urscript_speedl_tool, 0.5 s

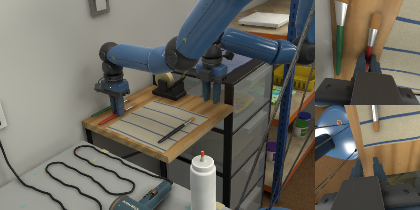R 151 513 1058, 0 100 -1, -76 0 65, 28. L -184 565 1105, -1 100 0, 78 0 -62, 13. Base. Camera 579, -3 44 90, 100 7 0

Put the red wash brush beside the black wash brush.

speedl(in_tool([0.000, 0.000, 0.000, 0.00, 0.00, 0.00]), a=5) # right
rq_move(180) # right
speedl(in_tool([0.002, 0.035, -0.041, 0.00, 0.00, 0.00]), a=5) # left
rq_move(255) # left
set_base([0.000, 0.000, 0.000])
